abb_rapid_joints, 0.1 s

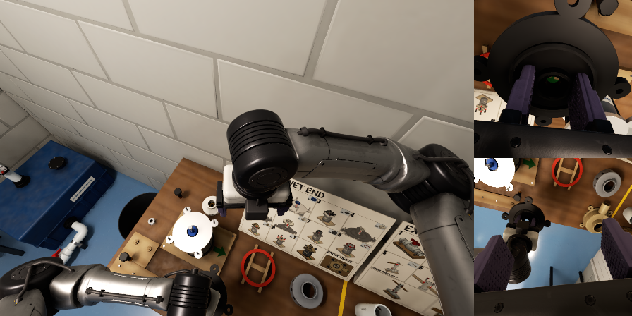R joints 78 20 -66 121 91 -113 100, 378 -32 489, 0 0 -100, 0 -100 0, 94. L joints 41 33 -89 135 42 -99 74, 237 88 203, 0 0 -100, 38 92 0, 38. Torso joints 520. Base. Camera 230 -1 876, 54 -1 -84, -2 -100 0
T_ROB_R: MoveAbsJ [78.2,19.5,-66.0,121.4,90.6,-112.7,99.6], vmax, fine, tool0;
T_ROB_R: g_MoveTo 94.0;
T_ROB_L: MoveAbsJ [40.5,33.4,-88.8,134.8,41.9,-99.0,74.4], vmax, fine, tool0;
T_ROB_L: g_MoveTo 37.6;
Set_torso [519.7];
Set_base [0.0,0.0,0.0];

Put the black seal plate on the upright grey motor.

T_ROB_L: MoveAbsJ [42.7,37.5,-80.9,138.0,49.3,-102.3,82.7], vmax, fine, tool0;
T_ROB_L: g_MoveTo 28.5;
Set_base [-0.1,0.0,0.0];
